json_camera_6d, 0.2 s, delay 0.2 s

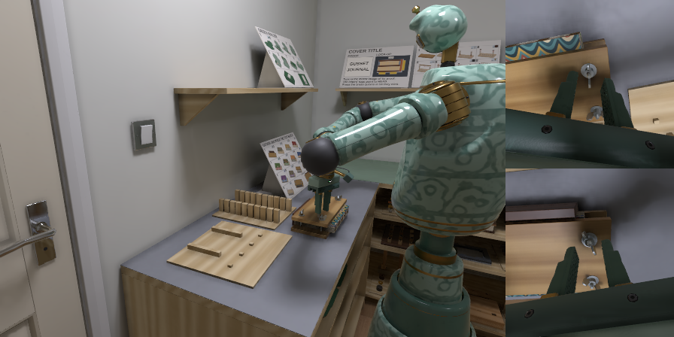R 289 80 1290, 0 97 26, 33 -24 91, 30. L 242 140 1064, -1 96 28, -80 16 -58, 30. Base. Camera 507, 0 -97 -25
{"right": {"position": [0.289, 0.080, 1.290], "rotation": [-0.944, -0.089, 0.319, 0.331, -0.245, 0.911], "gripper": 0.030}, "left": {"position": [0.242, 0.140, 1.064], "rotation": [0.604, 0.225, -0.765, -0.797, 0.160, -0.582], "gripper": 0.030}, "base": [0.000, 0.000, 0.000]}

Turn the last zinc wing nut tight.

{"right": {"position": [0.289, 0.087, 1.292], "rotation": [-0.941, -0.092, 0.327, 0.339, -0.243, 0.909], "gripper": 0.030}, "left": {"position": [0.244, 0.145, 1.066], "rotation": [0.603, 0.224, -0.766, -0.798, 0.161, -0.581], "gripper": 0.030}, "base": [0.000, 0.000, 0.000]}
